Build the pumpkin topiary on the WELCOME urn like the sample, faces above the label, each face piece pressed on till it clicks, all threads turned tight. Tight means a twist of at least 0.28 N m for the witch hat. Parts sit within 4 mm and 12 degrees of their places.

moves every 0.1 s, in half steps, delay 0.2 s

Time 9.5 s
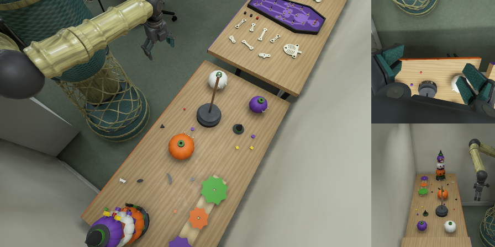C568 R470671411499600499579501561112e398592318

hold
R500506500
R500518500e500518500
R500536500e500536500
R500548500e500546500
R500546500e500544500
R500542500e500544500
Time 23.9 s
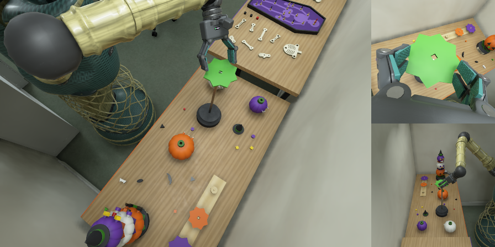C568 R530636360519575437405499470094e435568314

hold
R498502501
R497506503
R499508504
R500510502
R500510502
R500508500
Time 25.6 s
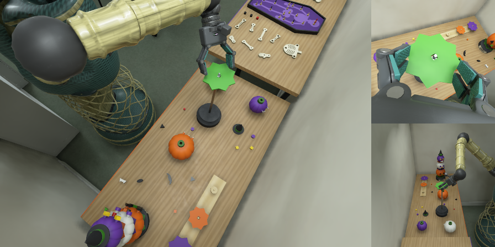C568 R530642361519575437404499470094e437569314

hold
R502520500
R502540500
R502564499
R502580499
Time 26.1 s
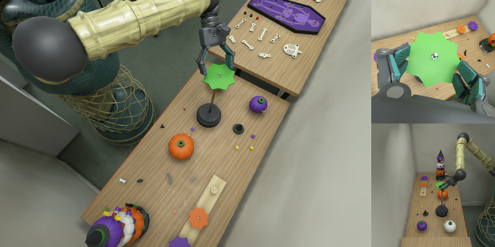C568 R530643361520575437404500470094e438570314

R502592499e534536496
R502594499e536540496
R502596499500500500500e535540500
R502594499e536538503
R504594499e536540503
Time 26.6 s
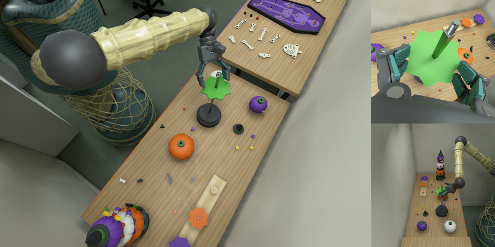C568 R530665361520575436404500471094e445577314

R504594499e538542503
R504596499
R505594497
R503594497
R505594497
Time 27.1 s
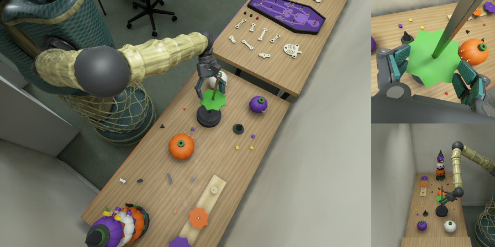C568 R530690361519575436404500471094e455588315

R504592499
R504582499
R505562497
R505540497
R505518497
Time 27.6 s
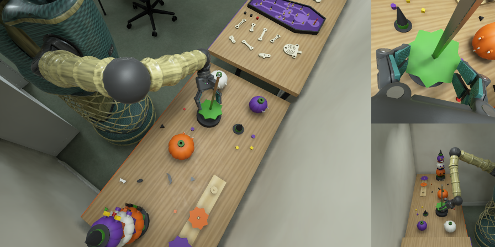C568 R530715361519575436404500471094e465600318

hold
hold
R500500500500500500500
hold
hold
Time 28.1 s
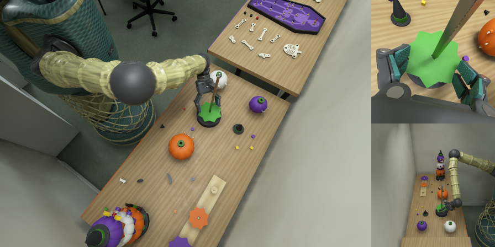C568 R530720361519575437404500471094e466603318

hold
R500500500500500500513
hold
hold
hold
R501498502
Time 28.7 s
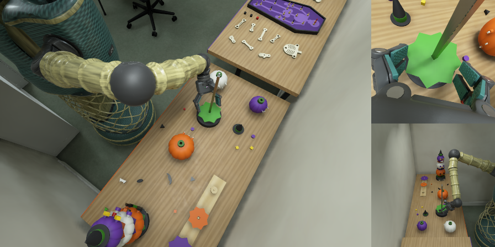C568 R530720361519575437404500471107e466603318

R501492506
R499484514498498500500
R493468527
R488452540
R478434548500504498500
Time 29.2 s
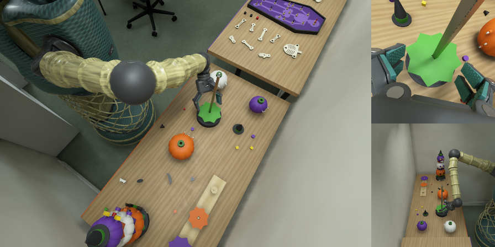C568 R530719362519575437404500471107e466602319

R467420550499506498500
R448414529496514499500
R430412500496522499500
R420416466496528499500
R417422445494530499472e438454456
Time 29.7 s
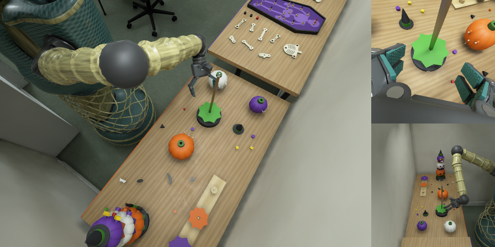C568 R522700373518574435403501475107e462590324

R425434426492532498500e436466448
R437444411494536501460e433472445
R453462398495538503465e430452473
R466476387495538503500e432436500
R476488379495536503500e443462482
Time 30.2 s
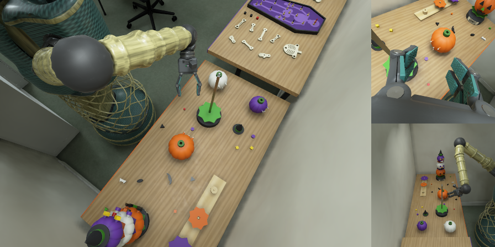C568 R502681358500570429400502502065e445578312

R482500376497530503500
R486520371499524504500
R489532376498520501500
R491546401498514501500e482536448
R493558426498508500500e498540458
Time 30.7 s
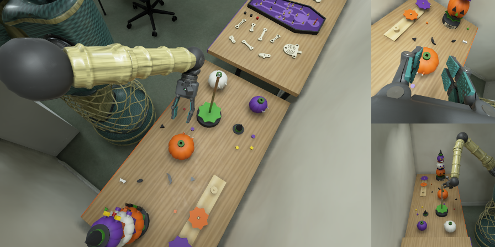C568 R495679326478569431405500531052e430572303

R497556454498504500500
R498540481
R499520498
hold
R500500500
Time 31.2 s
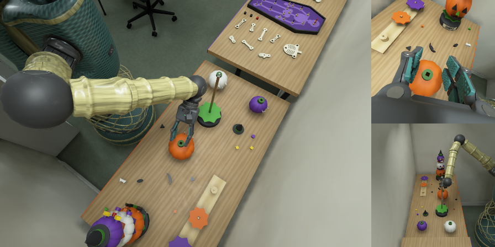C568 R494692308472568432408500538052e429581294

hold
hold
R500506502
R498516500
R499530498
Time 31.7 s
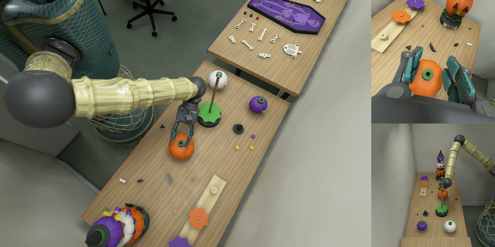C568 R494693308472568432407500538052e430581294

R499542498
R500544500
R500538502
R500526502
R500512500
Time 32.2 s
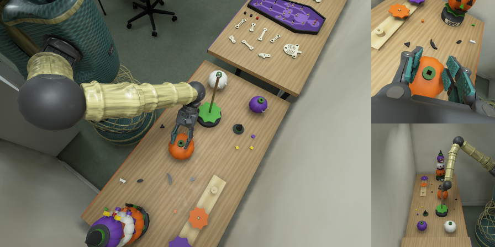C568 R493700308472568432407500538052e434585295

R500504500
hold
R500500502500500500468
hold
hold
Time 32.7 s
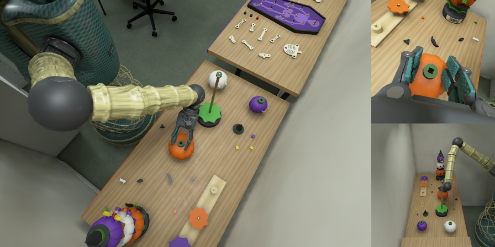C568 R493705308472568432407500538052e436586295

hold
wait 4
R498500500
hold
hold
hold
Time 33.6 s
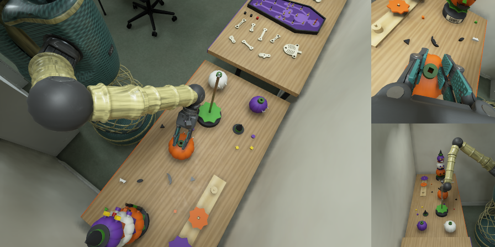C568 R493705308472568432407501538031e436586295

R500488500
R500470500
R502436507500494500500e469472499
R507404514500488500500e456458502
R513386522500482500500e451448509
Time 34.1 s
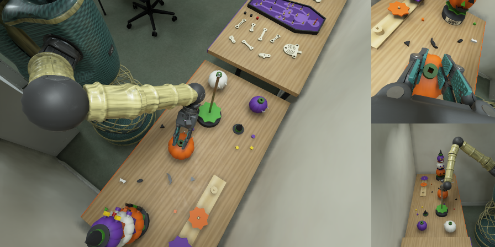C568 R493701308473568432407500537031e434585295

R518382529498478500500e451444517
R523384534498472500500e452448519
R524384537500466502500e451450517
R526388537500464502500e450456513
R526392537498462500500e451462509
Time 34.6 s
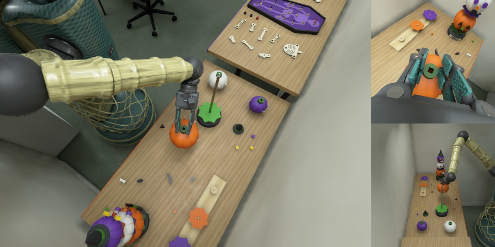C568 R497674314486568428402501520031e421572297

R528394538498460500500
R530394538500460500500
R530398538500458498500
R532398539500456498500
R532400539500456500500
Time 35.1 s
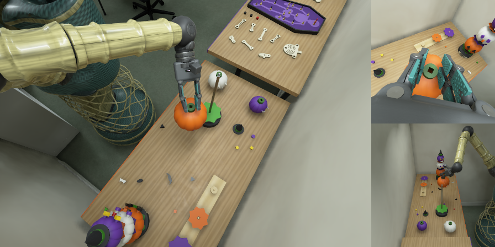C568 R506642325514568428402500480031e408562299

R534404539500456500500
R536410539498452500500e477520468
R536416539499450498500e491538453
R538426538500448498500e493534459
R541432543500448500500e492522473
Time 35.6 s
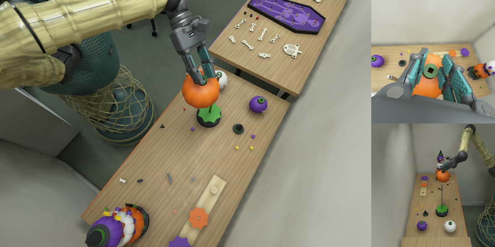C568 R514618335540568438416499445031e398560296

R541438551500448500500
R544446556500448498500
R547466554500452498500
R545492552500460500500
R531526540500472500500
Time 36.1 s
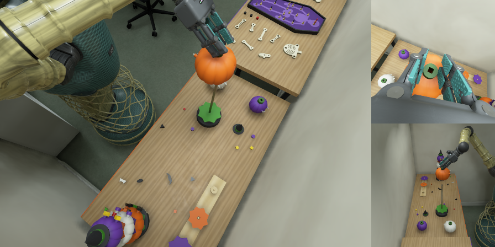C568 R526599348565568467455499411031e397566290

R517550523500486498500
R506548508502494499500
R501532502
R500514502
hold
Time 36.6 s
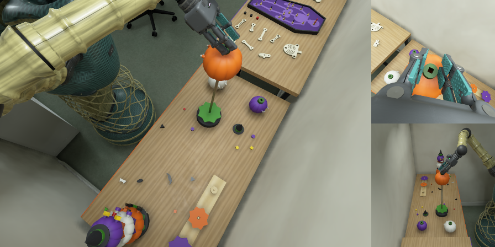C568 R532606355570568479472500404031e402571287

hold
hold
R500500502
R501502502
R502506500500498500500
R500510500
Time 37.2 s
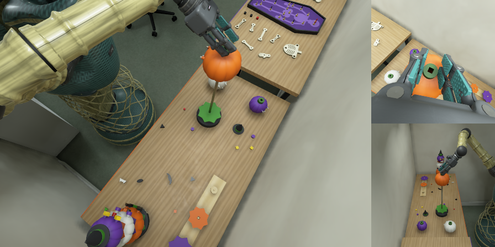C568 R532608355570568479472500404031e402571287

R500510500
R500508500
R500508502
R500508502
R500508500
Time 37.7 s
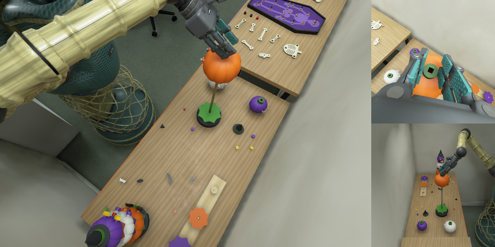C568 R533610355570568480473500404031e402572286

R500508500
R500508500
R500508502
R500508502
R500508502
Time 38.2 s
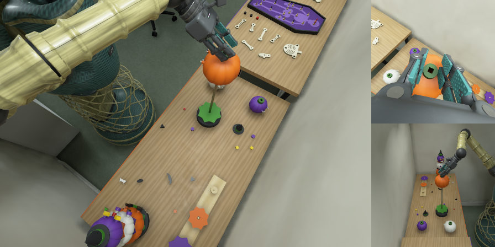C568 R533613355570568480473500404031e403573286

R498508501
hold
hold
R500500500
hold
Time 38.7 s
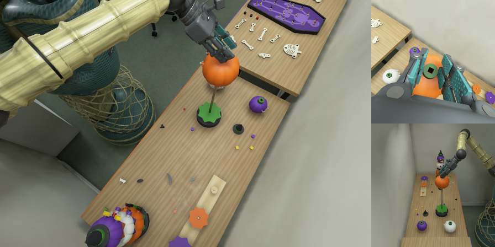C568 R532615355570568480473500404031e403573286

hold
R500498502
R500506502
R500524502
R500548500
R500570500
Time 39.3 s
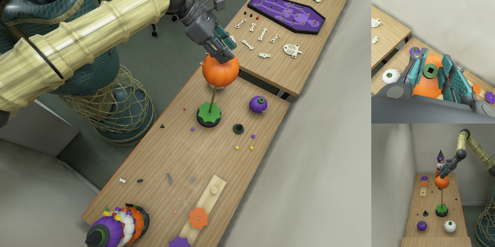C568 R532616355570568480473500404031e403573285

R500584502
R500588502e524530485
R500590502e526532486
R500592500
R500590500
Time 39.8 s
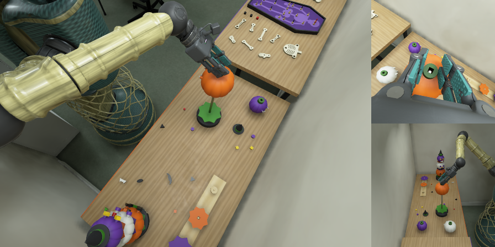C568 R533637355571568480473500404031e407579283

R500590502
R500590502
R500590502
R498588501
R498590500
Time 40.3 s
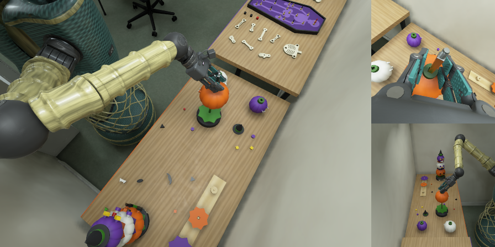C568 R533662355571568480473500404031e415586281

R500586500
R500582502
R500568502
R500546502
R498526501
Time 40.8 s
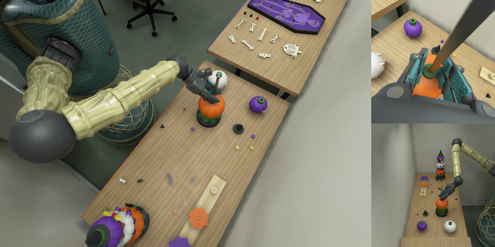C568 R533683355571568480473500404031e424595280

hold
R500500500
hold
R500500500
R500500500500500500514
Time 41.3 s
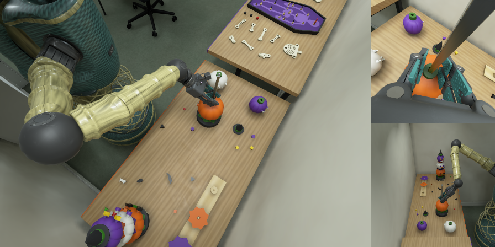C568 R532690355571568480473500404031e427598280

hold
R500500502
hold
R495494503
R487486503
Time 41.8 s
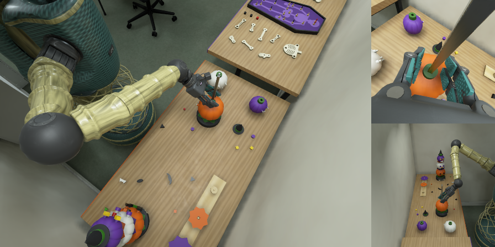C568 R532690355571568480473500404046e427598280

R471472508
R456458512
R446452510496496501500
R445452499489492503500
R450470476480486507500
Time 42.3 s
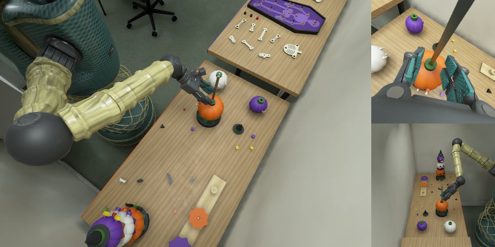C568 R525684357571568480473500404046e423596279

R463494448469478511500
R478514429464472514500e446508468
R488522423462470513500e453512474
R493526426460472513500e461504482
R496526433459470515500
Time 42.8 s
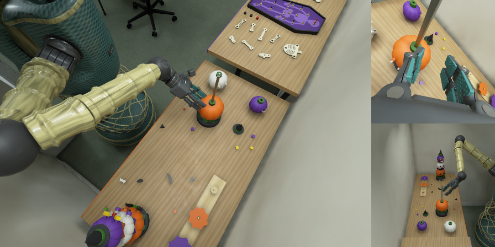C568 R515680345569569477493474404046e408592273

R495526435459470517500
R497526434459468517500
R499526436459468517500
R498526438457468516500
R500522440457468518500
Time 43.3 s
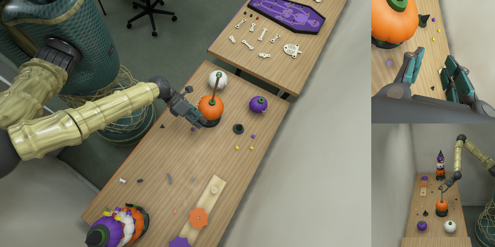C568 R514687328567569471522445420046e399592270

R499524442458468521500
R499522444458468521527
R499522444458468521500
R501522445459466523540
R501522445459466523539
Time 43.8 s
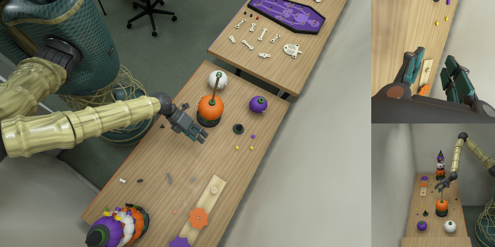C568 R514695310564568464557427462052e397586273

R500520447458468523500
R498518448457468525500
R498518448459466527500
R498516448460466528500
R498516450460466529500e542462555
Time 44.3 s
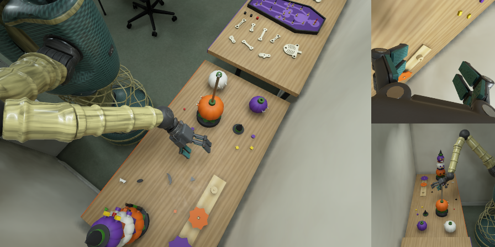C568 R513700295561567458577437512100e402576283

R500514451460468529500
R500514451462466530500
R497514452461466532500
R496510450461468532500
R495510452463468532500
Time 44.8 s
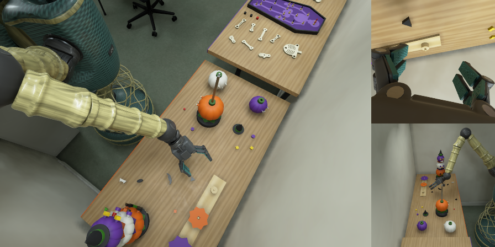C568 R513705281557567453578472556100e413566298

R495508452465468535500
R493506451464468537500
R493504453464466537500
R491504453466466537500
R491504453468468538500
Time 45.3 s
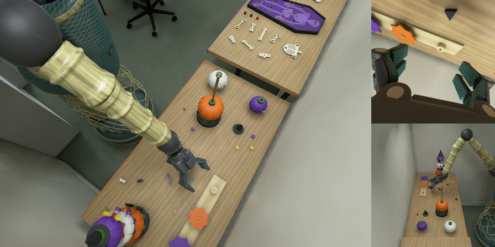C568 R512707268551568448561514578100e429561317

R492502455468468540500
R492500455470466540500
R488498456472466541500
R486498454471466542500
R488498454473466543500
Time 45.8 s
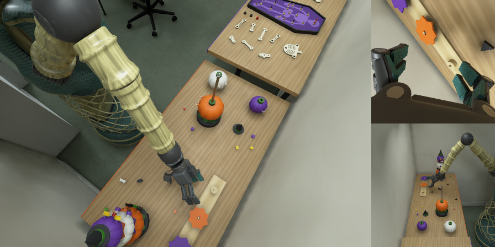C568 R510708256544569443521554582100e444563333

R488498454475466543500
R485496451476466541500
R485496451478466542500
R485494453477464544500
R483494453479464544500
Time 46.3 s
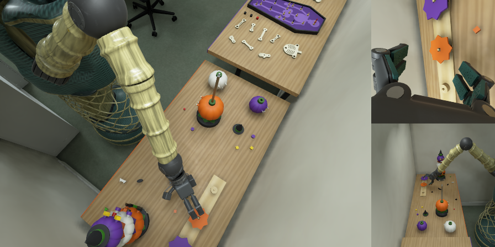C568 R506707241535571439465570562100e454569343

R482492448481466543500
R482494446481466543500
R482496446483464545500
R481494444485464546500
R477494441485464544500
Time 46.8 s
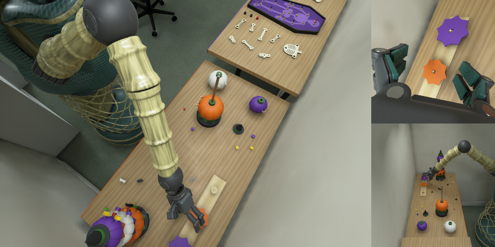C568 R502706229526573436425557534100e459575342

R476498439486462542500
R476504437488462542500
R476512437490466541500
R476526439492472535500
R482532455492478527500
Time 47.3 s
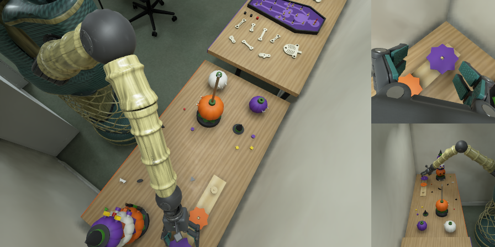C568 R495706211517574435402518494100e458579332

R491532477494486515500
R497520495498494508500
R498506501500498502500
hold
hold
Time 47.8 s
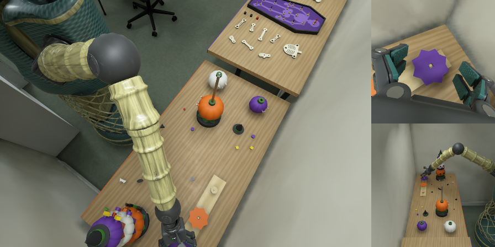C568 R492713203513574434402499479100e459586324

hold
hold
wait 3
R500506500
R500518500
R498532501
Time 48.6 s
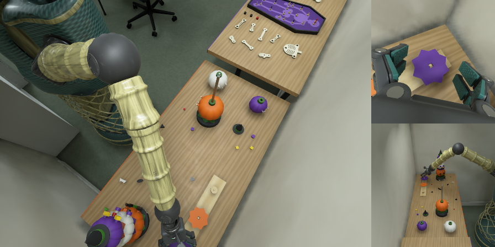C568 R492713203514574434402500479100e459586324

R498542501
R498542501
R500536500
R500524502
R498512501
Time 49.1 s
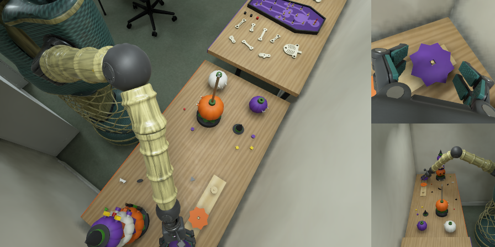C568 R492722202514574434402500479100e464594324

hold
R500498502500502500500
R500498502500502500472
hold
hold
